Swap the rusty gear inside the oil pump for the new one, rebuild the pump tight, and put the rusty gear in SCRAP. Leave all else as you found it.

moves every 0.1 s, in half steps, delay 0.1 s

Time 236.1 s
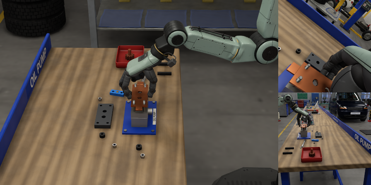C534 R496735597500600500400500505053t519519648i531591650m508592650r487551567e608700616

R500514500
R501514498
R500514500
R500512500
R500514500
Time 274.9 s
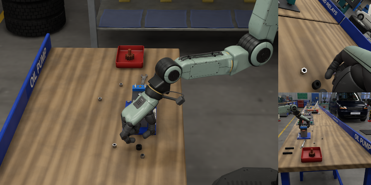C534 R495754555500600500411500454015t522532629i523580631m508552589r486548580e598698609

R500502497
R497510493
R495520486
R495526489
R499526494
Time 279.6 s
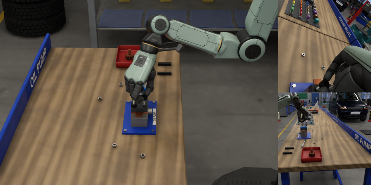C534 R499731582500600500443500418006t522537629i524571630m508552581r486550572e594697616

R500504500
R500508500
R500508500
R500504500
R500504500
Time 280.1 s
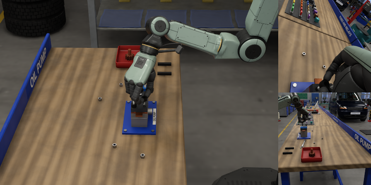C534 R499732582500600500443500418006t522537629i524571630m508552581r486550572e595697616

R500506500
R500506500
R500506500
hold
hold
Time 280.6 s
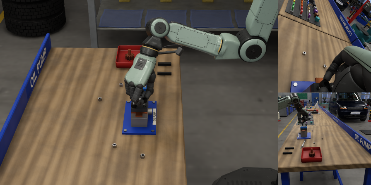C534 R499734582500600500443500418006t522537629i524571630m508552581r486550572e595698616

hold
R500506500
R500514500
R500516500
R500516500
R500514500
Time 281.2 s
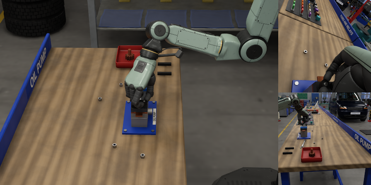C534 R499737582500600500443500418006t522537629i524571630m508552581r486550572e596698616

R500514500
R500508500499500502500
hold
hold
R500500500t500501500i500499500
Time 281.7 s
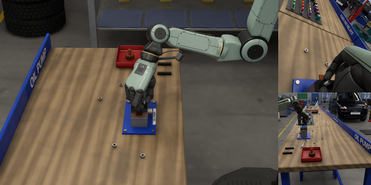C534 R499739582500600500443500418006t522537629i524571630m508552581r486550572e597698616

Rt500500499i500499500
Rt500499500i500501500
hold
Rt500499500i500502500
Rt500498500
Rt500495500i499506500
Rt500496500i499507500m500500504r500499504
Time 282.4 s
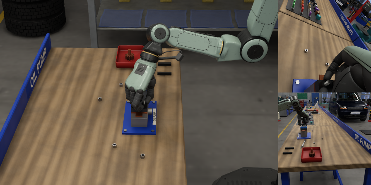C534 R499739582500600500443500418009t522535629i524573630m508552581r486550572e597698616

Rt500499500i499505500m500500506r500499506
Rm500500506
R500496500m500500504r500500503
R500490500t500501500r500500502
R500478500m500500502
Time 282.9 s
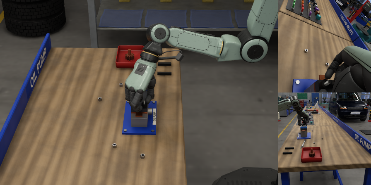C534 R499739582500600500443500418015t522532629i523580630m508552588r486549578e597698616

R500462500
R490454510501502498500
R473454530501504498500
R455466549500506500500
R439486564500510500500
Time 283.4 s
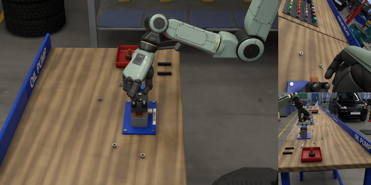C534 R495728587500600500441500419014t522533629i523580630m508552590r486549579e589696617

R433498572500510500500
R432502574500510500500
R433504575500510500500
R433502575502512501500
R431502576502512501500
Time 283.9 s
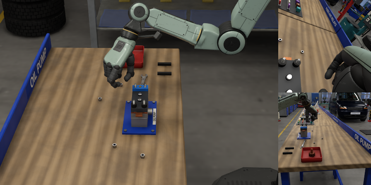C534 R477728607500600499434500425014t522533629i523580630m508552590r486549579e574690624

R432502574502510501500
R432508574502510501500
R434516571502510501500
R449538554500508503500
R473572527
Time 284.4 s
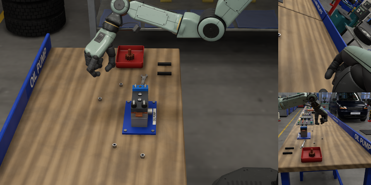C534 R458731627501600500427500432014t522533629i523580630m508552590r486549579e559681632

R493590507502502501500
R501586498
R502570497
R502552497
R501532498
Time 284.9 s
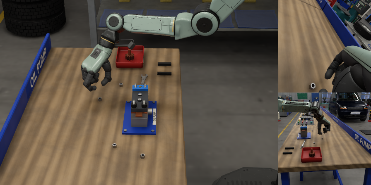C534 R456752629501600500426500433014t522533629i523580630m508552590r486549579e557679633

hold
R501502498
hold
hold
R498510489500498500500t500503500i500497500
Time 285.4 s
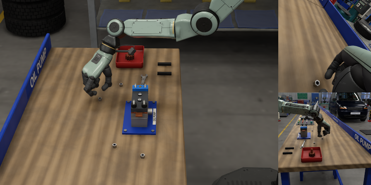C534 R456755629500600500426500433014t522533629i523580630m508552590r486549579e557679633

R500520480500496500500t500502499i500498499m500500499
R500524483500496500500t500501500i500499500m500501500
R500526493t500499500i500499500
R501524498t500501500i500498500m500500498r500500498
R500516500i500499500m499500500r500500501
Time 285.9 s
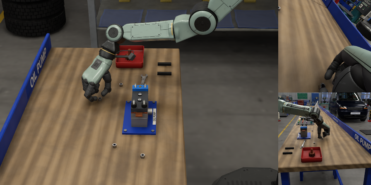C534 R456760626500600500428500431012t522534628i523577630m508553589r486549579e554677632

R500508500i500498499m500500499r501500500
R500502500i500500501m500500501r500500501
Rm500500501
Ri500501501
Rt500501500i500499500
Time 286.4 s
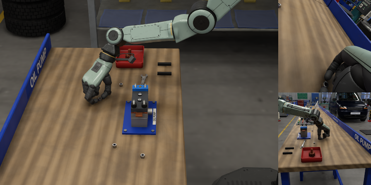C534 R456762626500600500427500431009t522536628i524576631m508553589r486549579e554677632

Rt500504501i501495500
hold
Rt500503500i500495500
Rt500502500i500495500
Ri500495500
Rt500499499i500499499
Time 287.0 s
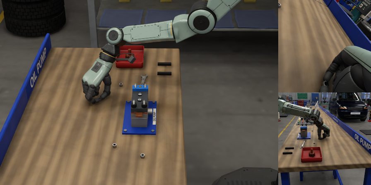C534 R456762626500600500427500431002t522540629i524570631m508553589r486549579e554677632

Rt500500499m500500498r500500498
Ri500500499m500500496r500500496
Rt500503499i500497500
Rm500500496r500500497
Rm500500497r500501498
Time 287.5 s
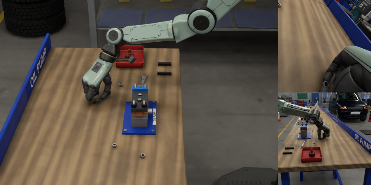C534 R456762626500600500427500431002t522540628i524569630m508553586r486549576e554677632

Rr500501498
R500500500
R500494500m500500499
R500486500
R500474500
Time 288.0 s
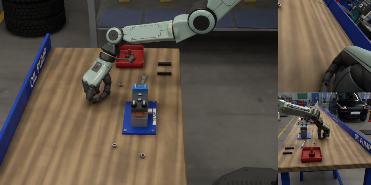C534 R456761626500600500428500431002t522540628i524568631m508553583r486550573e554677632

R500460500
R500444500
R500428500
R500412500
R504406498500498500500
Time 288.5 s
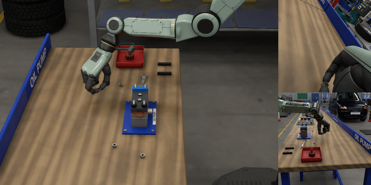C534 R456746626500600500427500431002t522540628i524568631m508553582r486550573e559681631

R517412493500492500500
R535426486498486499500
R561456477500476497500
R582484468500466497500
R591496462498462499500
